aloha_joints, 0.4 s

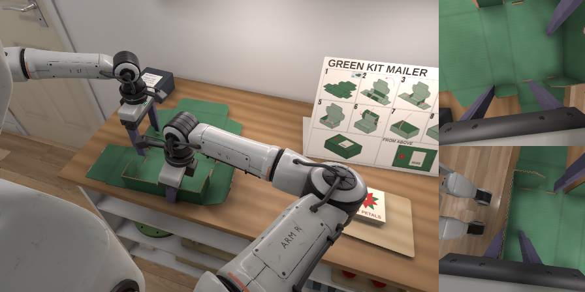R joints 83 32 -91 111 -94 76 -15, 390 -43 17, -2 21 -98, 100 7 0, 39. L joints 100 21 -109 79 -78 77 -31, 527 104 42, 1 0 -100, -100 -7 -1, 97. Torso joints 289. Base. Camera 57 -288 647, 63 21 -75, 31 -95 0
[1.751, 0.366, -1.894, 1.384, -1.360, 1.348, -0.537, 0.76, 1.457, 0.553, -1.587, 1.942, -1.633, 1.335, -0.260, 0.31, 0.289, 0.000, 0.000, 0.000]

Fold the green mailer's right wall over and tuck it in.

[1.802, 0.403, -1.875, 1.488, -1.337, 1.384, -0.477, 0.75, 1.439, 0.548, -1.596, 1.915, -1.631, 1.324, -0.283, 0.31, 0.288, 0.000, 0.000, 0.000]
